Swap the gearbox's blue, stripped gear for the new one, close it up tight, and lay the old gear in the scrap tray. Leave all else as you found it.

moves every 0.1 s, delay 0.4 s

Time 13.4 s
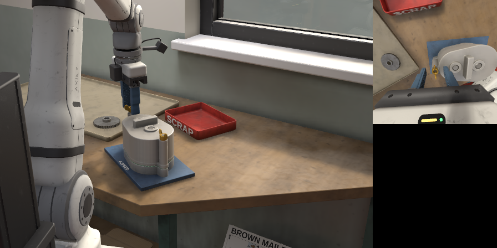C523 R465616534500600500550500414044e451515452

R500500500500500500460
R500500500500500500467
hold
hold
hold
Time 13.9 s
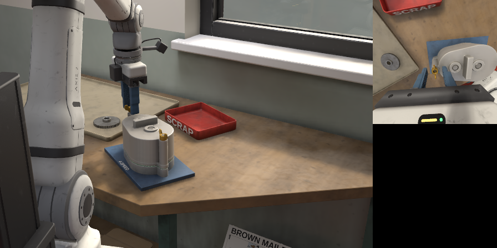C523 R465616534500600500550500414033e451515452

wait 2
R500494500
R500488501
R501480504
R504478509
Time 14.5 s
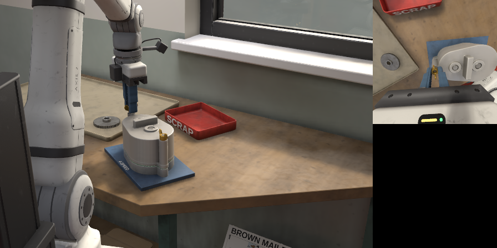C523 R465616534500600500550500414016e451515452

R509491524
R514511538
R514530540
R513538535
